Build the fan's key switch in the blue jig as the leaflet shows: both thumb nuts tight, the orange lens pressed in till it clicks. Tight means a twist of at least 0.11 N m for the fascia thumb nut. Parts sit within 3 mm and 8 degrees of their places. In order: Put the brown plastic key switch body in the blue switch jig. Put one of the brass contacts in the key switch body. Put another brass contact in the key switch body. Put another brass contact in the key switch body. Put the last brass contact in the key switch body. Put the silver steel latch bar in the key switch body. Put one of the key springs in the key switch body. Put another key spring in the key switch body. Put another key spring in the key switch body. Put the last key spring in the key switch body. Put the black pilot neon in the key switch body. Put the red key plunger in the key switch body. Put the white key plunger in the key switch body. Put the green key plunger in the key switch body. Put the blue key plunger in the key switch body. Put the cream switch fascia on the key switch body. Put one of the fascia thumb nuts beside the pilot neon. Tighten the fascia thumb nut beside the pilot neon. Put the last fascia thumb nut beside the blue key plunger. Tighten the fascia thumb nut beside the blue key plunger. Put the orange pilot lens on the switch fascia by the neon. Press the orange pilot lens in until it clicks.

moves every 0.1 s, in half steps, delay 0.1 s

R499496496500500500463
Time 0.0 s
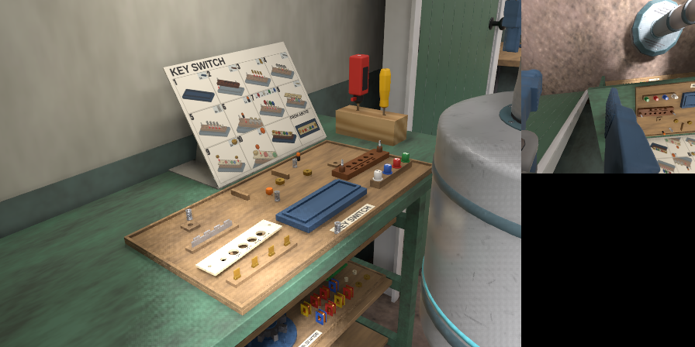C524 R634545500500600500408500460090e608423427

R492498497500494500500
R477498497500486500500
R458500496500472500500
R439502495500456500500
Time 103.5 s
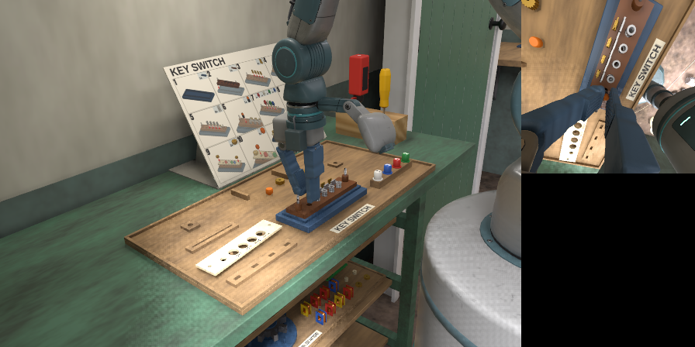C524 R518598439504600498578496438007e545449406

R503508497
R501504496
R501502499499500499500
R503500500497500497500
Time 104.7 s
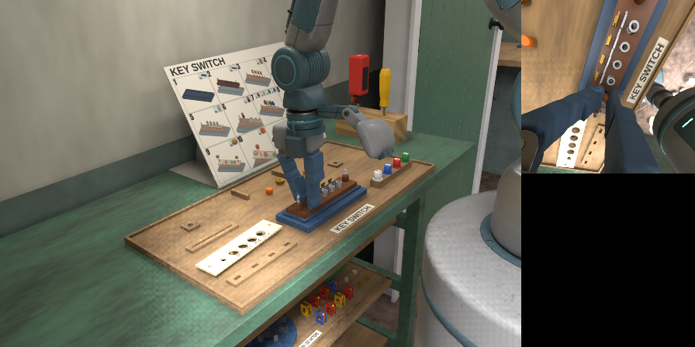C524 R519600439506600496578493438012e543451408

hold
R504496499
R503486497
R506472500
R517462512
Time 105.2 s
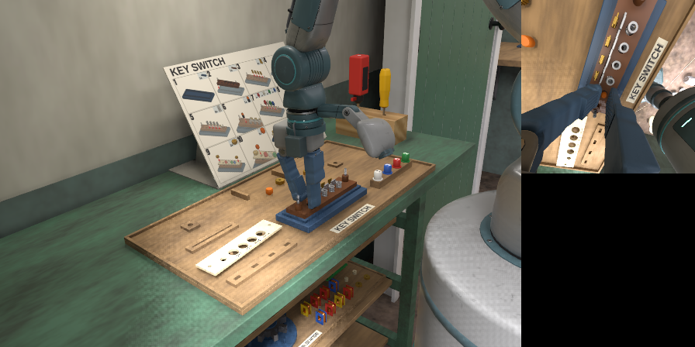C524 R519599439506600496578493438012e544451407

R533462526501502501500
R559472546
R581486564501504501500
R593496577503504503500
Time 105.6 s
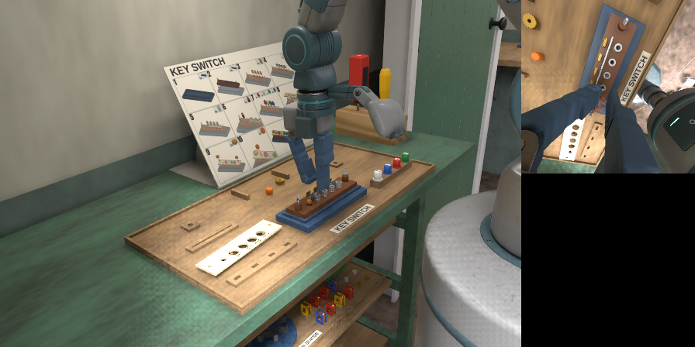C524 R526593444505600496578494437012e551447406

R600500581503504503500
R602500582504506501500
R600500584
R598500578503504500500
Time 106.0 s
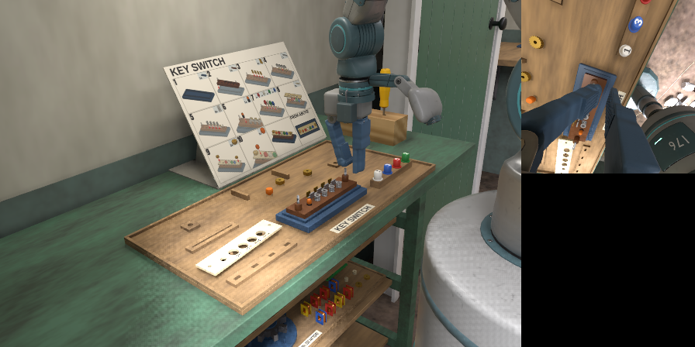C524 R546592461502600497575497435012e563448414

R591502574503504500500
R581502566506504500500
R568504556504504499500
R553508543
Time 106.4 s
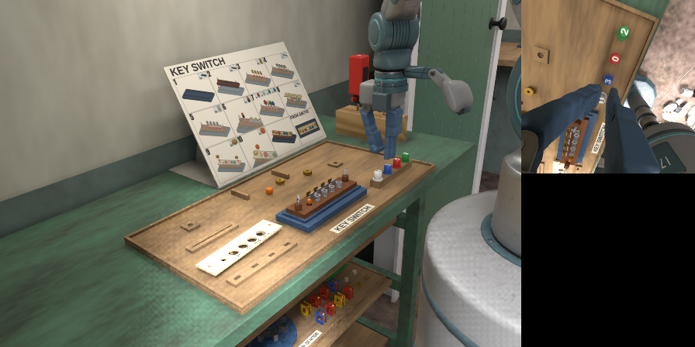C524 R565593477500600498574499432012e574452422

R539512532503502500500
R524514519
R513512507
R504506501
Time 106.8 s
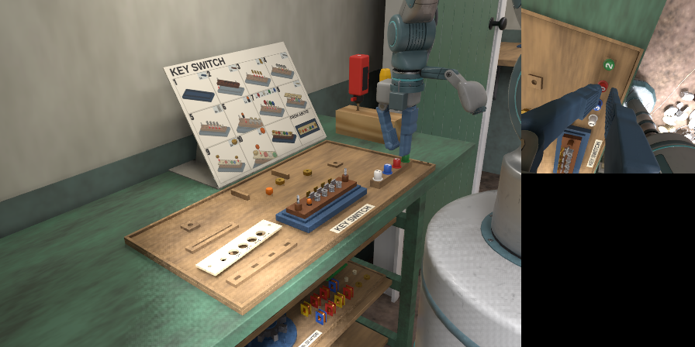C524 R574596485499600499573500431012e579455427

hold
hold
hold
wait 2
R497498497
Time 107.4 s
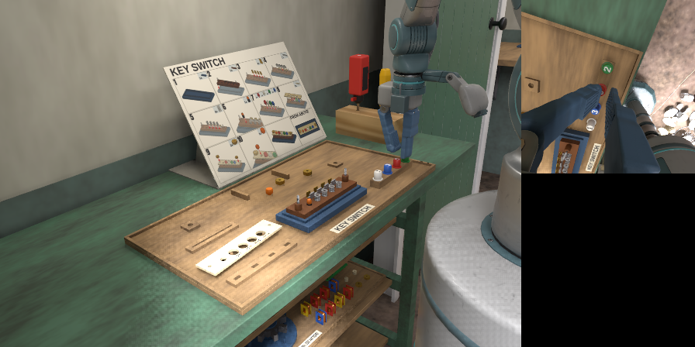C524 R575597485500600500573500431012e579456428

R496496496
hold
hold
R499498499
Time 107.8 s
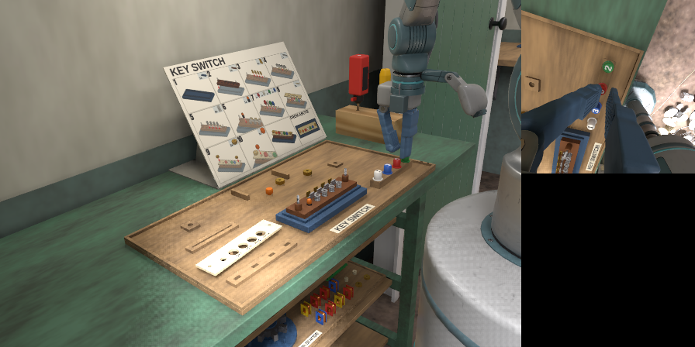C524 R574597485500600500573500431012e579456428

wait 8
R500506500499500499513
R500516500
R499520499
R500518497
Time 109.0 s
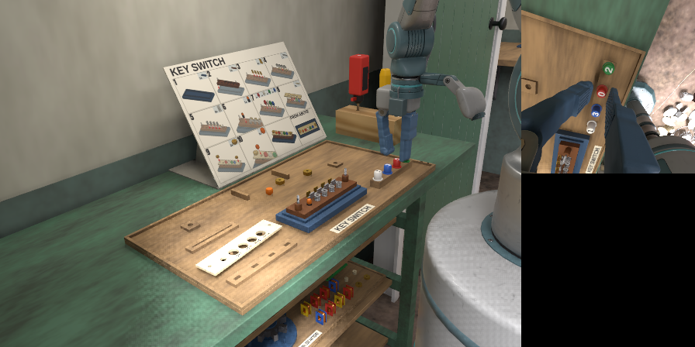C524 R574599486501600499573499431025e578457429

R499514499
R497510500
R497506500
hold
